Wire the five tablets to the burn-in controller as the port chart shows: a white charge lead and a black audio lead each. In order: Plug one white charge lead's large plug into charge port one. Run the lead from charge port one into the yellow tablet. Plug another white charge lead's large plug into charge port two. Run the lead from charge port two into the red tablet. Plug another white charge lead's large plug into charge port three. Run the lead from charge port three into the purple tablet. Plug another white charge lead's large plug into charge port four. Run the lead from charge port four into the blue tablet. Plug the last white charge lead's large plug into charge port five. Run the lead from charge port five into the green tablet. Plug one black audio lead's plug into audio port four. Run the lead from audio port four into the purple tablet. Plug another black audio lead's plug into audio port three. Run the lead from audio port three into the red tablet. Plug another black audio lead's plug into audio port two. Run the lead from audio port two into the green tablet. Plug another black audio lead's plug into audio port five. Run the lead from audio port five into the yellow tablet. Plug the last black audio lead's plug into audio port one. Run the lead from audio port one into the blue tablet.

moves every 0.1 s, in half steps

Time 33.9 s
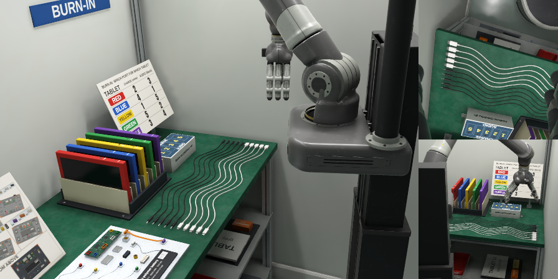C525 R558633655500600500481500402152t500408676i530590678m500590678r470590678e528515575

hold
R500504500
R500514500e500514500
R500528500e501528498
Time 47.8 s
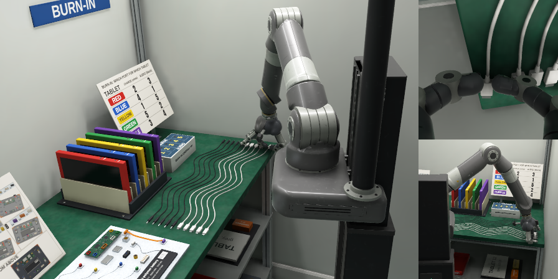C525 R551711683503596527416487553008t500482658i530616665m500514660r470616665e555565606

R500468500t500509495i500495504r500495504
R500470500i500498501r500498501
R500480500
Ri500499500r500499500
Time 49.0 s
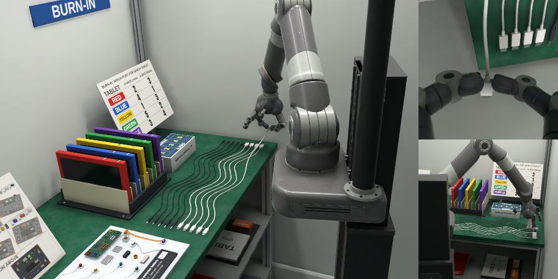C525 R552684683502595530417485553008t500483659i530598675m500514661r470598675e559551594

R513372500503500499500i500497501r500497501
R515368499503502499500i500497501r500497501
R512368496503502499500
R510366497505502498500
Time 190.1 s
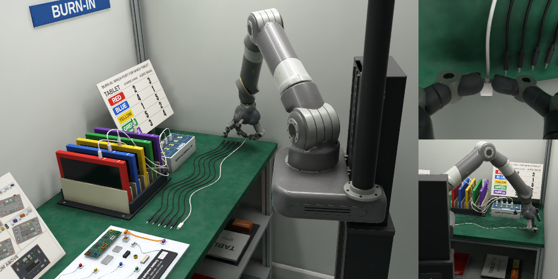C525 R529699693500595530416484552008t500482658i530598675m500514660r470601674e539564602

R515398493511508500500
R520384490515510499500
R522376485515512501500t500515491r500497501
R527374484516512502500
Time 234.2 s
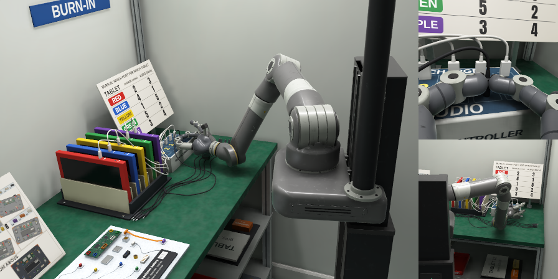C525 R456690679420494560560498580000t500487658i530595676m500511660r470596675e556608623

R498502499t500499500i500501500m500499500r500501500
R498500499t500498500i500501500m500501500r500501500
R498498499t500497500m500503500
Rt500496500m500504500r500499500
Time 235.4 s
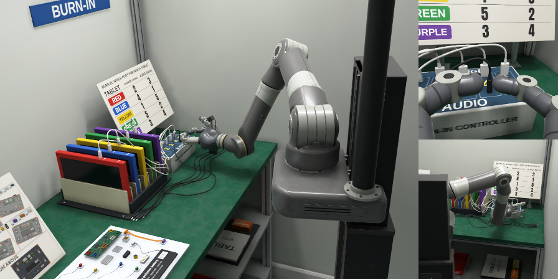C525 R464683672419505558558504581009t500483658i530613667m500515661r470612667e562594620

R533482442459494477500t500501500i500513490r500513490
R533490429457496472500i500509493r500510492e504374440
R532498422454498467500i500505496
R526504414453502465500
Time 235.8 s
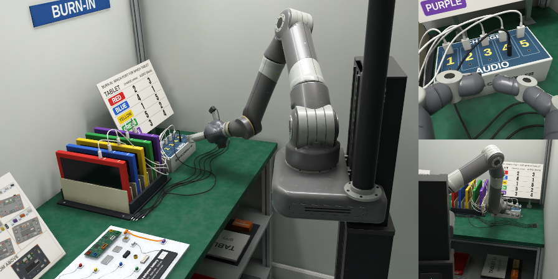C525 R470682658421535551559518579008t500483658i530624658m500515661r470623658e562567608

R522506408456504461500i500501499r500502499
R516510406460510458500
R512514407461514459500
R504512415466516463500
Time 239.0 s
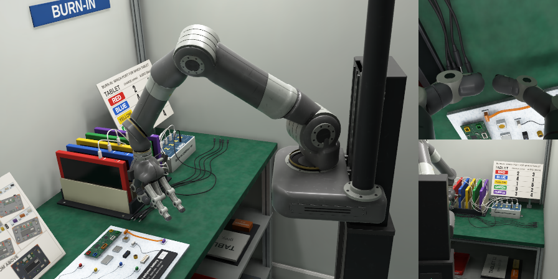C525 R436699561502600496573495432008t500484658i530622659m500515661r470624658e486561515

hold
R499500502
hold
hold
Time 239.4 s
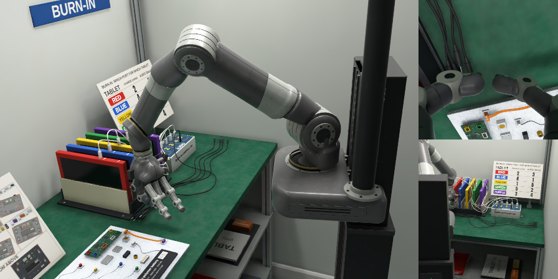C525 R436699562502600496573495432008t500484658i530622659m500515661r470624658e486561516

hold
hold
hold
hold
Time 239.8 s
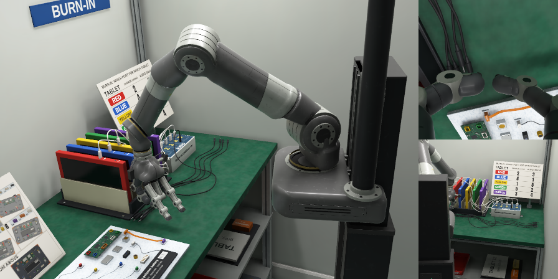C525 R436699562502600496573495432008t500484658i530622659m500515661r470624658e486561516

hold
hold
hold
hold
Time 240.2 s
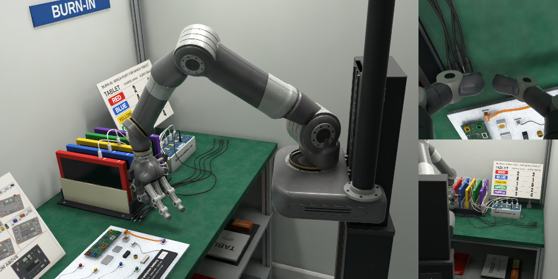C525 R436699562502600496574495432008t500484658i530622659m500515661r470624658e486561516

hold
hold
hold
hold
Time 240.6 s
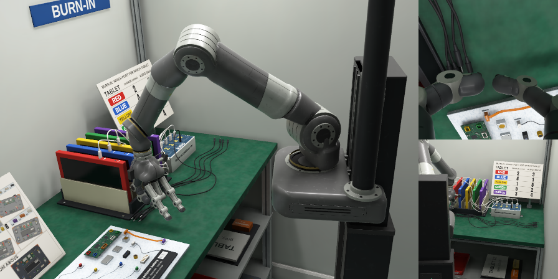C525 R436699562502600496574495432008t500484658i530622659m500515661r470624658e486561516

hold
hold
hold
hold
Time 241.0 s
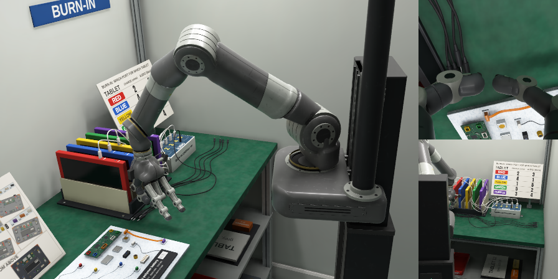C525 R436699562502600496574495432008t500484658i530622659m500515661r470624658e486561516

hold
hold
hold
hold
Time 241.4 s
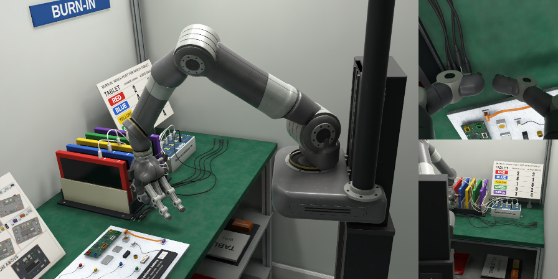C525 R436699562502600496574495432008t500484658i530622659m500515661r470624658e486561516

hold
hold
hold
hold
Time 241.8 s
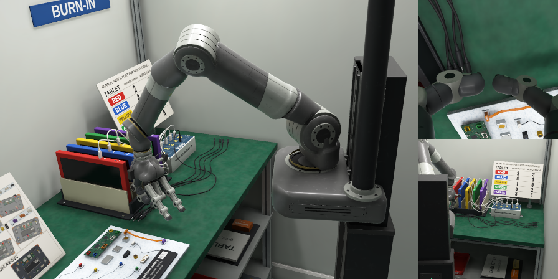C525 R436699562502600496574495432008t500484658i530622659m500515661r470624658e486561516

hold
hold
hold
hold
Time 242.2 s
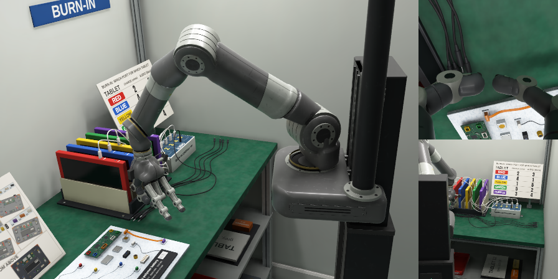C525 R436699562502600496574495432008t500484658i530622659m500515661r470624658e486561516

hold
R503492499499488502500m500499500
R507482498499474504500
R513474498500460506500
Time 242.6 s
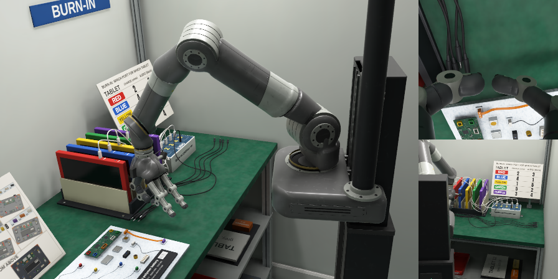C525 R437697561501600495580496440007t500484658i530622659m500514661r470624658e488558517

R520472498500450506500
R528472499499442508500
R534472499499438508500
R536472500499438508500
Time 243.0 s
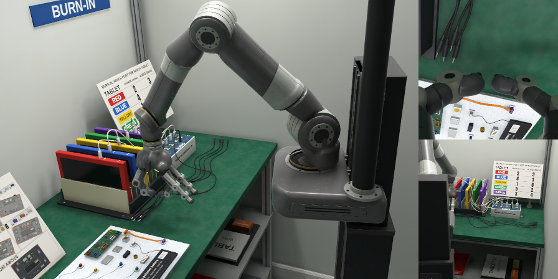C525 R444690561496600495599503485007t500484658i530622659m500514661r470624658e497549523

R537474498499438508500
R536478500501438509500
R535478502503438510500
R535480502503436510500
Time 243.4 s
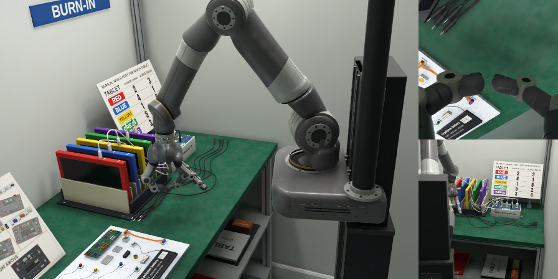C525 R451685561491599493594510534007t500484658i530622659m500514661r470624658e508540530

R535482504503436510500
R534482506504438508500
R532484505506438508500
R530486504505438510500
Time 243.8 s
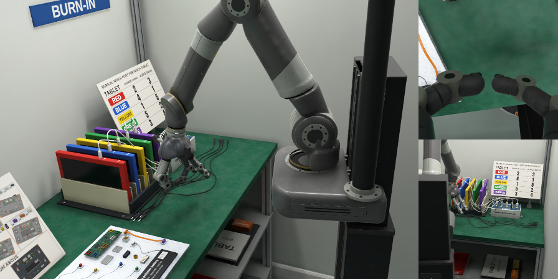C525 R459681562488599492565514575007t500484658i530622659m500514661r470624658e518535535

R528486505505438510500
R527486507507438511500
R525488507507438511500
R525490509507438511500
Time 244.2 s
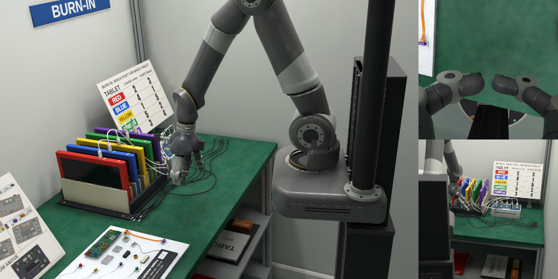C525 R464678563483598490521513597007t500484658i530622659m500514661r470624658e527531540

R524492510507438511500
R519492511509438512500
R519494511511438510500
R516494514511438510500
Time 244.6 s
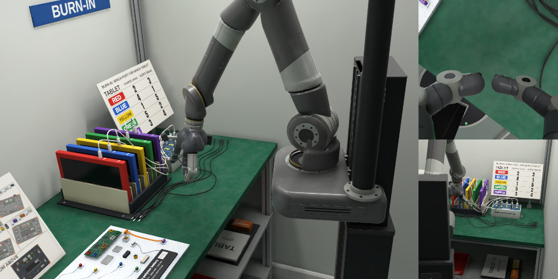C525 R469676566480597489473505596007t500484658i530622659m500514661r470624658e533530543

R514494513509438510500
R512498515509438510500
R509500516511438510500
R509500518511438510500
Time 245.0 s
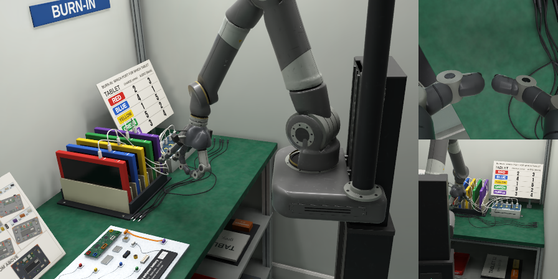C525 R471676569478597487431494572007t500484658i530622659m500514661r470624658e536529546

R506500519513438511500
R502502520513438511500
R500504519514438509500
R497506522514438507500
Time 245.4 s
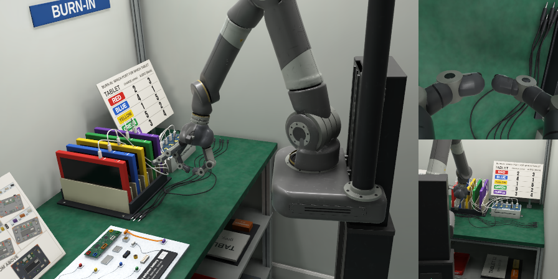C525 R472676574477596486406482530007t500484658i530622659m500514661r470624658e537530551

R494508523514438507500
R491510525514440507500
R489510526516440508500
R483512526517438506500e492514535
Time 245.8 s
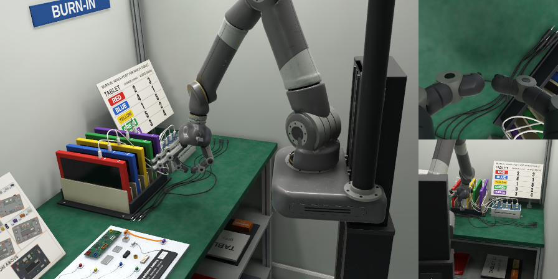C525 R469679579478597487405476481007t500484658i530622659m500514661r470624658e536532557

R479516529516438503500
R476520532516440502500
R472522531517440500500
R468524531518440498500
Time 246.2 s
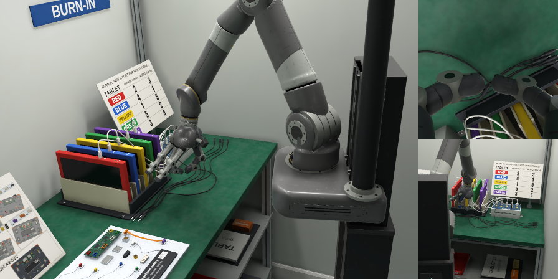C525 R464683586484598489425481436007t500484658i530622659m500514661r470624658e531537565

R463530532517440495500
R461536533515440493500
R459540532516442491500
R463540527512450491500
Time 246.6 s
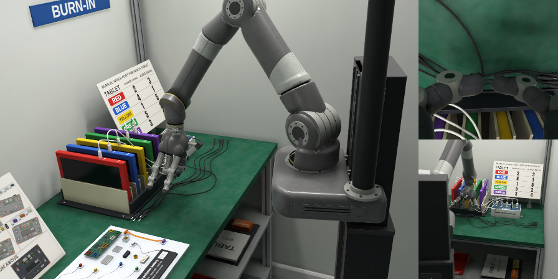C525 R455692593493600495461493408007t500484658i530622659m500514661r470624658e520546572

R472538520510460491500
R483532513507472492500
R490526505504482495500
R497514501503490499500
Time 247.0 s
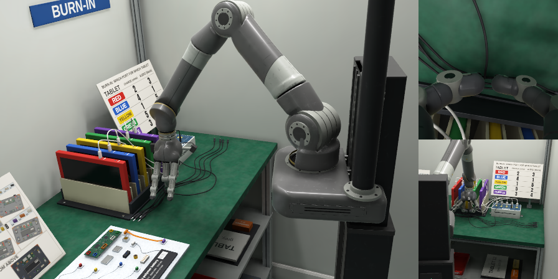C525 R452698596499600497479497402007t500484658i530622659m500514661r470624658e512553575

hold
hold
hold
R505522498
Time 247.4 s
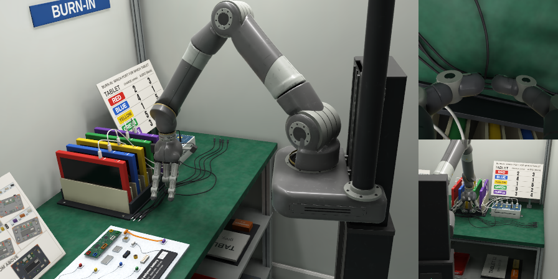C525 R452699596499600498480498402007t500484658i530622659m500514661r470624658e512553575

R512544496
R515552495
R514548496
R510536497
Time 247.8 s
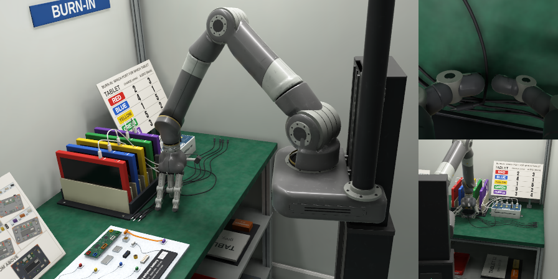C525 R455710595499600498480498402007t500484658i530622659m500514661r470624658e508558578

R503522499
R500512500
R500508500
hold
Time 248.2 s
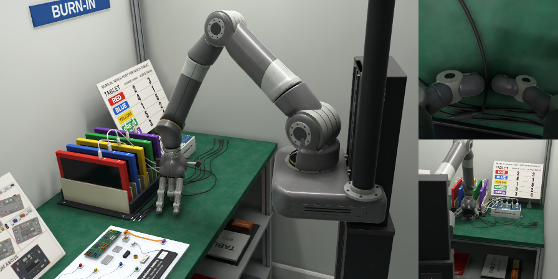C525 R455713595499600498480498402007t500484658i530622659m500514661r470624658e506560578

hold
hold
Rt500504500i500502498m500495500
R501502498t500505500m500494500
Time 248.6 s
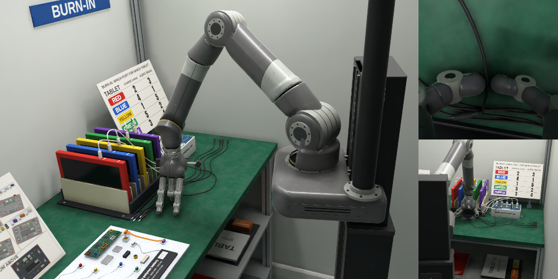C525 R455713595499600498480498402004t500485658i530622660m500512661r470624658e506560578

hold
Rt500504500m500494500
R501502498498500499500t500505499m500494499
R500502500494500500500t500500499m500497499
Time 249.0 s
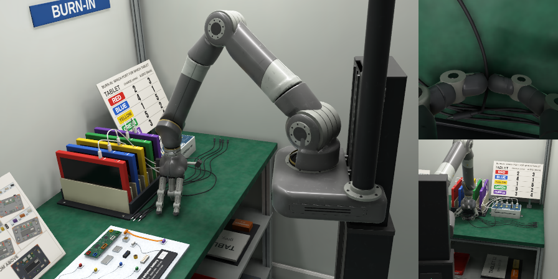C525 R455712595499600497480497402000t500487659i530621660m500509662r470624658e506560578

R500502500493500502500t500507496i500502498m500489493r500499500
R500502500493500502500t500513492i500498501m500479486r500496503
R500494500494500500500t500518488i500494504m500473480r500493506
R499484502496500501500i500493506r500493506
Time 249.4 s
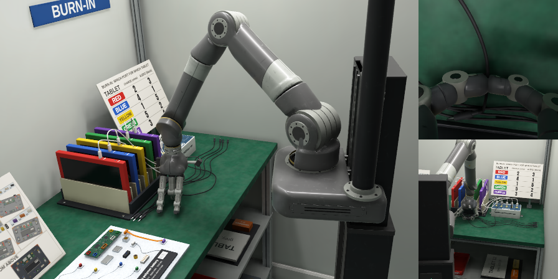C525 R455712595499600493480492402000t500490657i530614666m500505659r470615665e509561582

R500476500t500515490i500495504m500476483r500494504
R503474499i500497502r500495504
R500482500498500499500i500497502r500495503
Rr500494504
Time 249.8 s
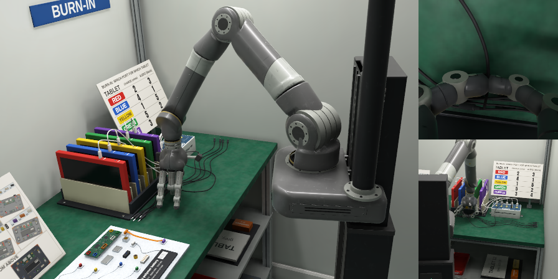C525 R455707594498600492481492402000t500490657i530609669m500506659r470610669e512558582

Ri500497502r500495503
Rr500495503
hold
Rr500497502
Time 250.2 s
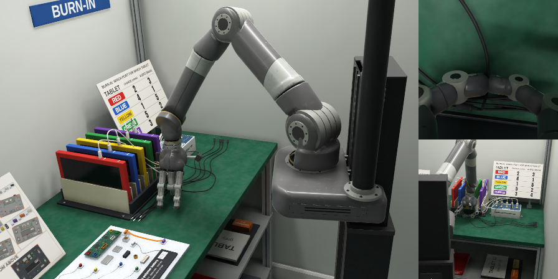C525 R455707595498600491480491402000t500490657i530607671m500506659r470604673e512559582

Rr500497501
Rr500498501
hold
Rr500497501
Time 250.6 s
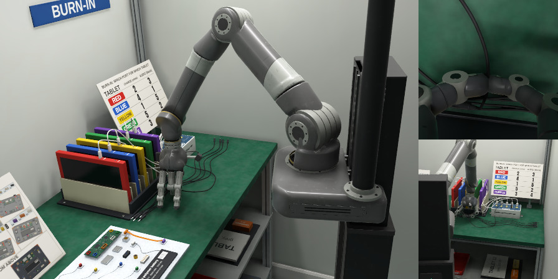C525 R455707595498600491480491402000t500490657i530607671m500506659r470602674e512559582

Rr500497501
hold
Rr500497501
Rr500496502
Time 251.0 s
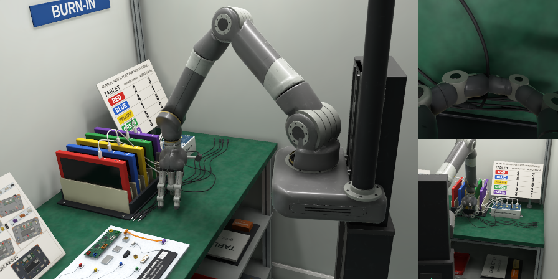C525 R455707595498600491480491402000t500490657i530607671m500506659r470597675e512559582

hold
Rr500498501
hold
hold
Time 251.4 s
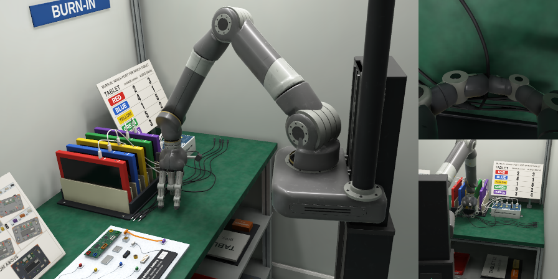C525 R455707595498600491480491402000t500490657i530607671m500506659r470594677e512559582

hold
hold
hold
hold
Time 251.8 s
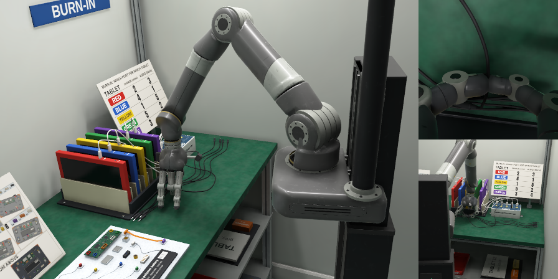C525 R455707595498600491480491402000t500490657i530607671m500506659r470594677e512559582

hold
Rm500475482
hold
hold
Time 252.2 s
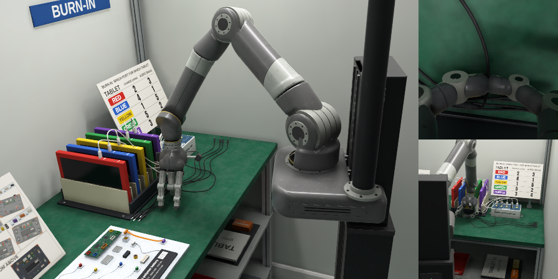C525 R455707595498600491480491402000t500490657i530607671m500506659r470594677e512559582

hold
hold
hold
hold
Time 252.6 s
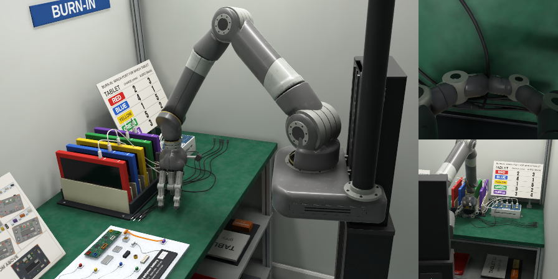C525 R455707595498600491480491402000t500490657i530607671m500506659r470594677e512559582

R505488498504496512500
R510474495506490525500
R510460497508486539500
R501454503511482546500
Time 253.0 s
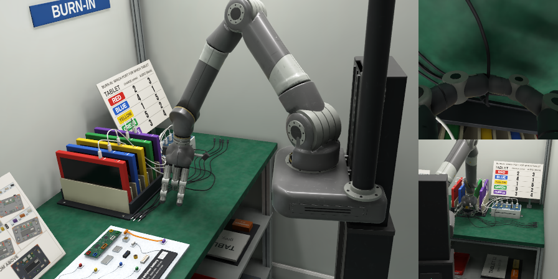C525 R456701594477597496490493401000t500490657i530607671m500506659r470594677e522552582

R493452508513478547500
R488454509515478543500
R485454512515476543500
R480446510520470545500
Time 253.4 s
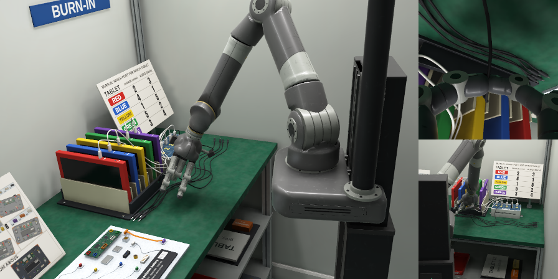C525 R453692596451587500506503400000t500490657i530607671m500506659r470594677e541549589

R485444499525464538500
R513464464524458510500
R536490432519458483500
R549506420508466460500
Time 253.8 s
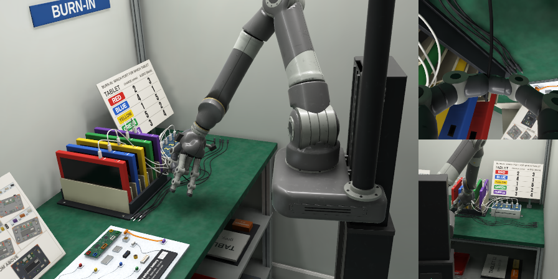C525 R457684587447585497538520410000t500490657i530607671m500506659r470594677e550545587

R556516420500476447500e460472450
R559522423493482442500e446486462
R557532433490484439500e436508488
R557554463489486441500
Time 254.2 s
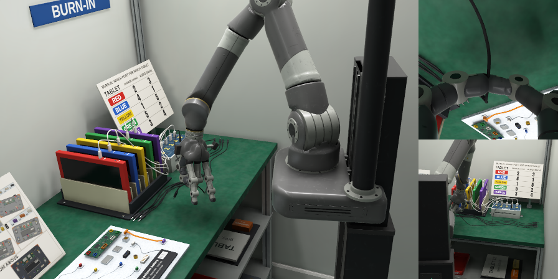C525 R470690571488598487554496416000t500490657i530607671m500506659r470595677e540542579

R553572493488490449500
R544578520491494465500
R536570532495496479500
R527552526498498489500
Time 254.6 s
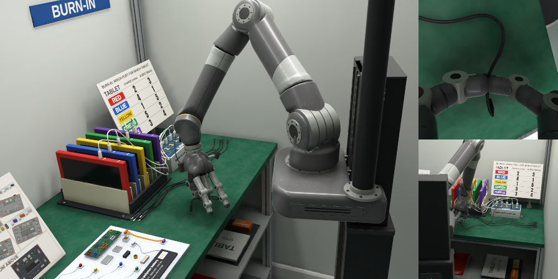C525 R480706575511597481554478419000t500490657i530607671m500506659r470595677e528555590

R517536517
R510518508
hold
hold
